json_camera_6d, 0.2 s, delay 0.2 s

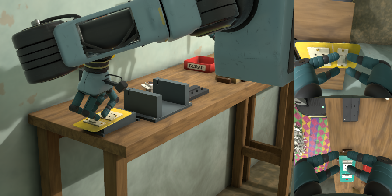R 262 -176 1501, 0 95 31, -79 -19 59, 14, tips 19 -15 109, 19 15 109, -19 15 109, -19 -15 110. L -132 54 1124, -8 92 40, -56 29 -78, 13, tips 19 14 109, 19 -15 110, -19 -14 109, -19 15 109. Base. Camera 434, 0 -95 -31
{"right": {"position": [0.262, -0.176, 1.501], "rotation": [-0.616, 0.242, -0.750, -0.788, -0.192, 0.585], "gripper": 0.014, "thumb": [0.019, -0.015, 0.109], "index": [0.019, 0.015, 0.109], "middle": [-0.019, 0.015, 0.109], "ring": [-0.019, -0.015, 0.110]}, "left": {"position": [-0.132, 0.054, 1.124], "rotation": [0.824, 0.281, -0.493, -0.562, 0.289, -0.775], "gripper": 0.013, "thumb": [0.019, 0.014, 0.109], "index": [0.019, -0.015, 0.110], "middle": [-0.019, -0.014, 0.109], "ring": [-0.019, 0.015, 0.109]}, "base": [0.000, 0.000, 0.000]}

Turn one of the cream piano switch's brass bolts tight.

{"right": {"position": [0.262, -0.176, 1.501], "rotation": [-0.616, 0.242, -0.750, -0.788, -0.193, 0.585], "gripper": 0.013, "thumb": [0.019, -0.015, 0.109], "index": [0.019, 0.015, 0.109], "middle": [-0.019, 0.016, 0.109], "ring": [-0.019, -0.015, 0.110]}, "left": {"position": [-0.133, 0.056, 1.119], "rotation": [0.944, 0.195, -0.265, -0.318, 0.329, -0.890], "gripper": 0.013, "thumb": [0.019, 0.014, 0.109], "index": [0.019, -0.015, 0.109], "middle": [-0.019, -0.014, 0.108], "ring": [-0.019, 0.014, 0.109]}, "base": [0.000, 0.000, 0.000]}
